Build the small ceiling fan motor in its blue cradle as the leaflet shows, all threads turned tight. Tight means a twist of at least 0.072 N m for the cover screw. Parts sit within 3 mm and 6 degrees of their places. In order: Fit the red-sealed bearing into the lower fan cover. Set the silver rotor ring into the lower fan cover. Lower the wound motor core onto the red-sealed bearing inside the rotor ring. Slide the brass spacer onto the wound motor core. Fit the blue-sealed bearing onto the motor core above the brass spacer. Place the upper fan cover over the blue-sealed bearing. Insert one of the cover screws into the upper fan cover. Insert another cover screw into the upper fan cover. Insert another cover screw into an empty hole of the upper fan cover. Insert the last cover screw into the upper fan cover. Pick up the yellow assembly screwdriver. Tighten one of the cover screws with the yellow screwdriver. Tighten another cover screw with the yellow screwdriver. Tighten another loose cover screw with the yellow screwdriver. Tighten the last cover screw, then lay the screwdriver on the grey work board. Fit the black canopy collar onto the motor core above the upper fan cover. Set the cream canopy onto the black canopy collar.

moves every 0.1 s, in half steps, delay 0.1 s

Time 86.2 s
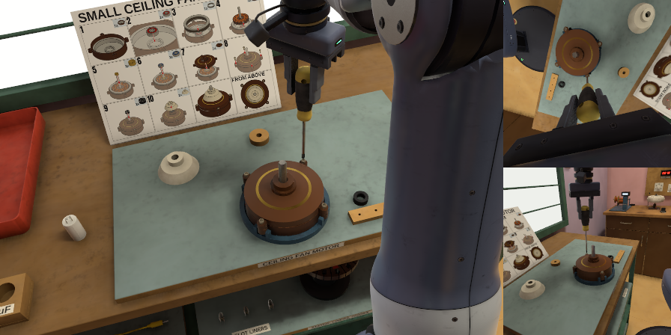C547 R513611389499600500415500553033e531529310

R503498501500380500500
R503498501500382500500
R502498499500384500500
R503500501499382498500
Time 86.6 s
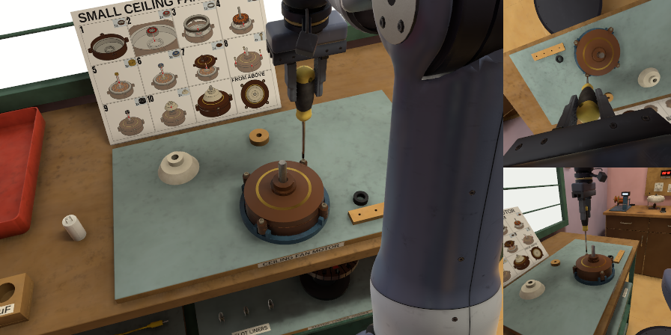C547 R514611389500600500409500458033e532529309

R503500501499382498500
R503500501500382500500
R501498502502382499500
R501498502502382499500
